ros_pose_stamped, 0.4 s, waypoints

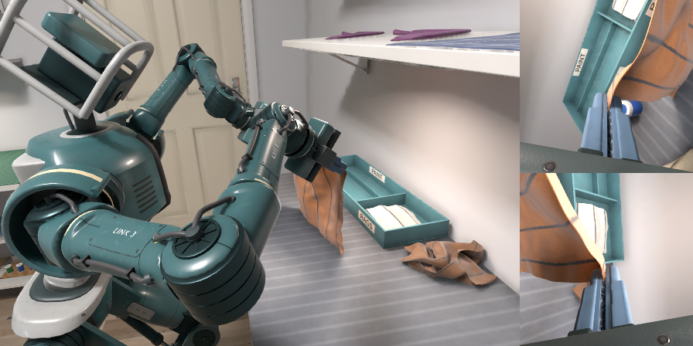R 537 -85 227, 71 37 -60, 58 18 79, 2. L 468 124 225, 78 11 -61, -58 -20 -79, 2. Base. Camera 303 -709 498, 10 92 -39, 99 -13 -7
right_pose: {position: {x: 0.5369, y: -0.0851, z: 0.2266}, orientation: {x: 0.504, y: 0.740, z: 0.393, w: 0.211}}
right_gripper: {position: 0.0018}
left_pose: {position: {x: 0.4684, y: 0.1236, z: 0.2251}, orientation: {x: -0.710, y: 0.549, z: -0.307, w: 0.317}}
left_gripper: {position: 0.0017}
base: {forward: 0.0000, left: 0.0000, turn_left: 0.000}

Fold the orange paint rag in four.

right_pose: {position: {x: 0.5088, y: -0.0945, z: 0.1979}, orientation: {x: 0.523, y: 0.759, z: 0.345, w: 0.175}}
right_gripper: {position: 0.0000}
left_pose: {position: {x: 0.4400, y: 0.1151, z: 0.1963}, orientation: {x: -0.732, y: 0.560, z: -0.275, w: 0.273}}
left_gripper: {position: 0.0000}
